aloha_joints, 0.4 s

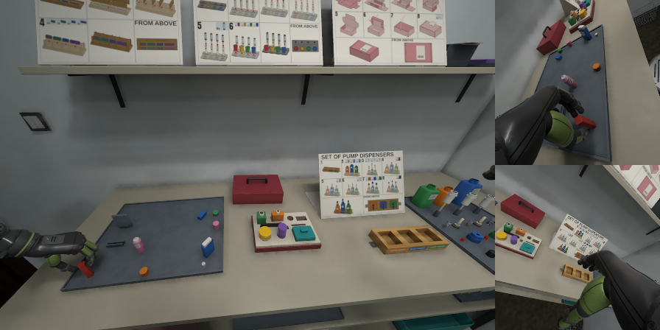R joints 120 72 -58 113 -81 115 -137, 332 -334 464, -1 0 -100, 100 0 -1, 96, tips 15 -12 123, 21 106 124, 4 106 125, -13 107 122, -28 104 102. L joints 67 100 -93 78 141 -59 -89, 307 582 73, 0 0 -100, -71 70 0, 24, tips 15 -27 124, 24 -66 126, 6 -66 125, -10 -40 66, -22 -38 59. Torso joints 462. Base. Head 10 30. Camera 110 17 605, 85 15 -50, 17 -99 0
[1.175, 1.753, -1.619, 1.364, 2.453, -1.026, -1.550, 0.25, 0.015, -0.027, 0.124, 0.024, -0.066, 0.126, 0.006, -0.066, 0.125, -0.010, -0.040, 0.066, -0.022, -0.038, 0.059, 2.091, 1.251, -1.008, 1.975, -1.421, 1.999, -2.396, 1.00, 0.015, -0.012, 0.123, 0.021, 0.106, 0.124, 0.004, 0.106, 0.125, -0.013, 0.107, 0.122, -0.028, 0.104, 0.102, 0.462, 0.000, 0.000, 0.000, 0.171, 0.528]

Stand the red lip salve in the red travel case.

[1.173, 1.751, -1.625, 1.364, 2.459, -1.019, -1.556, 0.15, 0.015, -0.032, 0.124, 0.024, -0.060, 0.126, 0.006, -0.061, 0.125, -0.010, -0.040, 0.065, -0.021, -0.038, 0.059, 2.091, 1.251, -1.008, 1.975, -1.421, 1.999, -2.396, 1.00, 0.015, -0.012, 0.123, 0.021, 0.106, 0.124, 0.004, 0.106, 0.125, -0.013, 0.107, 0.122, -0.028, 0.104, 0.102, 0.462, 0.000, 0.000, 0.000, 0.171, 0.528]
